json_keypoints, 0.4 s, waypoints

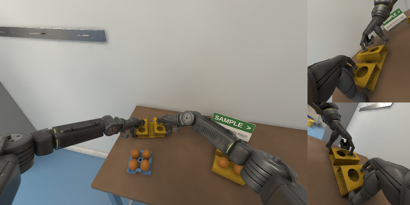R 648 12 33, 4 29 -96, 66 71 24, 38, tips 14 4 96, 12 74 97, 5 37 63, -8 33 55, -18 33 51. L 626 136 25, 17 -30 -94, -83 47 -30, 38, tips 13 -5 96, 13 -75 97, 5 -37 62, -8 -34 55, -18 -33 50. Base. Camera 136 9 570, 81 8 -58, 10 -100 0
{"right": {"points": [643.4, -23.5, 147.9, 628.9, -9.0, 26.1, 667.7, 32.3, 40.5], "thumb": [13.7, 4.0, 96.3], "index": [12.0, 73.7, 96.8], "middle": [5.1, 36.5, 62.9], "ring": [-8.4, 33.3, 55.4], "little": [-18.2, 32.8, 50.6]}, "left": {"points": [605.1, 171.7, 138.1, 601.8, 149.6, 16.7, 650.3, 122.5, 34.3], "thumb": [13.1, -4.7, 95.9], "index": [12.6, -74.6, 96.7], "middle": [5.3, -36.6, 62.4], "ring": [-8.3, -34.1, 55.3], "little": [-17.9, -32.9, 49.9]}, "base": [0.0, 0.0, 0.000]}

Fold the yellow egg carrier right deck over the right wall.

{"right": {"points": [646.1, -21.3, 140.9, 631.1, -7.1, 19.1, 669.8, 34.7, 33.4], "thumb": [15.8, 4.5, 96.6], "index": [11.7, 73.8, 97.0], "middle": [5.3, 36.5, 63.2], "ring": [-8.5, 33.2, 55.4], "little": [-17.6, 32.9, 50.9]}, "left": {"points": [607.7, 168.5, 124.9, 606.0, 145.1, 5.2, 642.5, 124.7, 16.6], "thumb": [14.1, -6.7, 95.9], "index": [12.8, -66.6, 99.2], "middle": [5.3, -36.6, 62.5], "ring": [-8.4, -33.3, 55.4], "little": [-17.7, -32.9, 49.9]}}
